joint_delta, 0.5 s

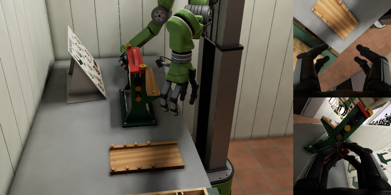R joints 31 -1 6 43 -156 138 40, 339 -82 111, 16 99 3, 70 -14 70, 0, tips 19 -4 144, 18 9 145, -18 7 145, -18 -5 145. L joints 61 -6 69 45 128 137 103, 302 590 257, 0 0 -100, -81 -58 0, 70, tips 19 43 146, 18 -43 146, -18 -43 146, -18 43 146. Torso joints 838. Base. Camera 602 1403 763, -20 -85 -49, -97 24 -1

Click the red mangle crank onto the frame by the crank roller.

R498495504508473503498500t497521487i504467478m504466476r504532478 L500500500500500500500501t500500500i500499500m500499500r500500500 B500500500
